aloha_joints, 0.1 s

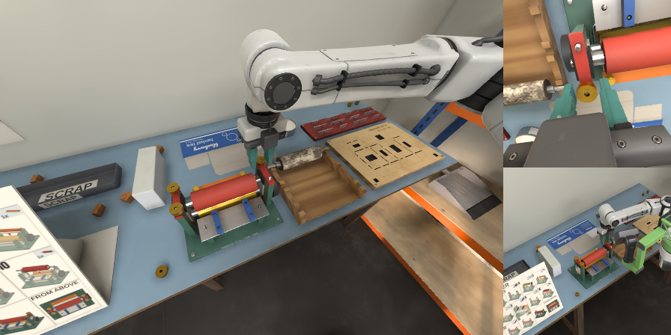R joints 53 93 -88 127 93 -89 -104, 771 16 160, 0 0 -100, 3 100 0, 34. Torso joints 362. Base. Head -25 50. Camera 512 162 479, 58 -27 -76, -43 -91 0
[0.923, 1.629, -1.542, 2.220, 1.631, -1.562, -1.810, 0.36, 0.362, 0.000, 0.000, 0.000, -0.439, 0.870]

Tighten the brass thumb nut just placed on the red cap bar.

[0.925, 1.613, -1.532, 2.223, 1.625, -1.577, -2.277, 0.36, 0.361, 0.000, 0.000, 0.000, -0.439, 0.870]
